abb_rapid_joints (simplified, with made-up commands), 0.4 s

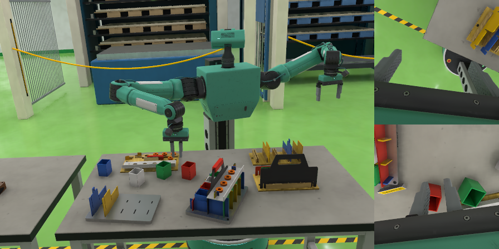R joints 120 72 -122 112 -83 84 58, 504 -418 177, 0 -1 -100, -34 -94 1, 24. L joints 14 109 2 125 115 -93 34, 377 438 311, 0 0 -100, 0 -100 0, 110. Torso joints 650. Base. Camera 1841 -678 815, -91 21 -34, 25 97 -5
T_ROB_R: MoveAbsJ [120.1,72.0,-121.5,112.3,-83.2,84.3,57.5], v10, fine, tool0;
T_ROB_R: g_MoveTo 23.6;
T_ROB_L: MoveAbsJ [14.3,109.4,2.3,125.0,115.3,-92.6,33.5], v10, fine, tool0;
T_ROB_L: g_MoveTo 110.0;
Set_torso [650.4];
Set_base [0.0,0.0,0.0];

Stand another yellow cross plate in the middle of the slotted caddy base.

T_ROB_R: MoveAbsJ [118.6,64.0,-120.0,121.4,-82.0,80.5,72.4], v300, fine, tool0;
T_ROB_L: MoveAbsJ [14.4,109.4,2.2,125.0,115.2,-92.7,33.5], v10, fine, tool0;
